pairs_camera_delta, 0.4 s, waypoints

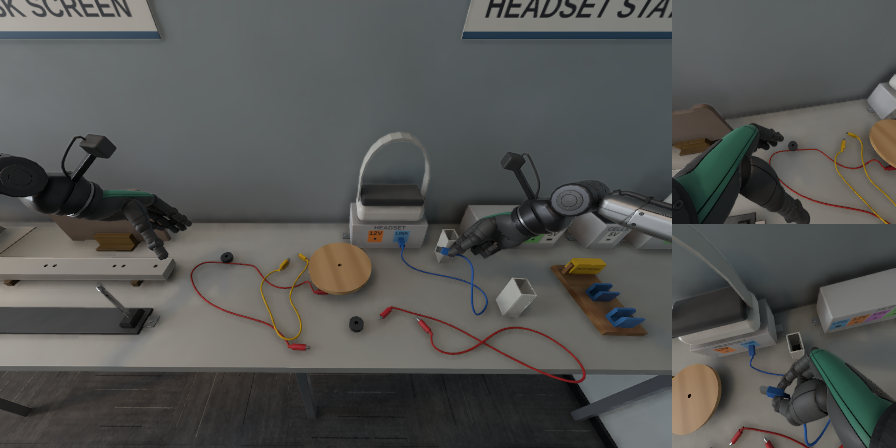R 254 57 542, -71 61 34, 36 -10 93, 1, tips 15 34 124, 16 57 125, 7 44 66, -10 42 59, -21 40 53. L -319 25 494, 49 73 48, 18 46 -87, 96, tips 15 12 123, 21 -106 124, 4 -106 125, -13 -107 122, -28 -104 102. Base. Head 0 35. Camera 521, 0 -75 -66

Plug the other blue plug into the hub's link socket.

R: position x=+23 y=-7 z=-1 rotation rx=-10.2 ry=+6.8 rz=+12.3 grip=-1 thumb thumb_x=+1 thumb_y=+9 thumb_z=-2 index index_x=+2 index_y=-10 index_z=-3 middle middle_x=+0 middle_y=+1 middle_z=-2 ring ring_x=+0 ring_y=+1 ring_z=-2 little little_x=+0 little_y=+1 little_z=-1 | L: position x=+0 y=+0 z=+0 | base forward=+0 left=+0 turn_left=+0.0
